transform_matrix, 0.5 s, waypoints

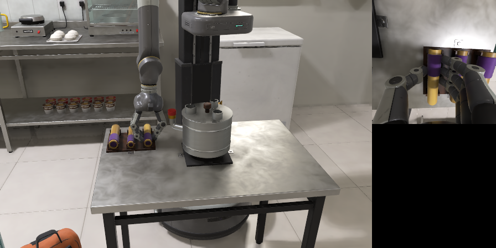R 359 -372 41, 11 -9 -99, -18 -98 7, 29, tips 0 -28 177, 30 25 179, 0 25 179, -30 23 179. Camera 1548 -587 663, -86 27 -43, 30 95 0
matrix: 0.978 -0.177 0.109 0.359 -0.167 -0.982 -0.092 -0.372 0.123 0.072 -0.990 0.041; gripper: 0.029; thumb: 0.000 -0.028 0.177; index: 0.030 0.025 0.179; middle: 0.000 0.025 0.179; ring: -0.030 0.023 0.179

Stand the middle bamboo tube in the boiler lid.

matrix: 0.978 -0.176 0.108 0.359 -0.167 -0.982 -0.090 -0.371 0.122 0.070 -0.990 0.057; gripper: 0.013; thumb: 0.000 -0.004 0.167; index: 0.030 0.012 0.175; middle: 0.000 0.014 0.174; ring: -0.030 0.011 0.174
